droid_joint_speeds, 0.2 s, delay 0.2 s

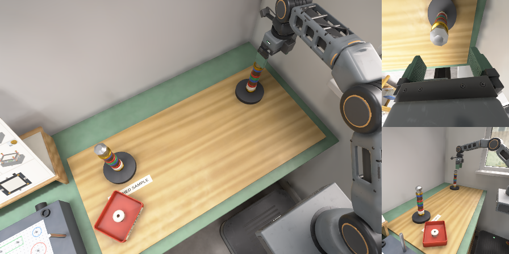R joints 14 42 60 0 78 163, 616 -138 1075, 0 0 -100, 6 -100 0, 94. Torso joints 524. Base. Camera 264 374 1717, 37 -20 -91, -50 -86 -1

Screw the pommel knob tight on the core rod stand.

[0.09, -0.26, 0.37, 0.00, -0.10, -0.09, 0.00, 0.000, 0.000, 0.000, 0.00]
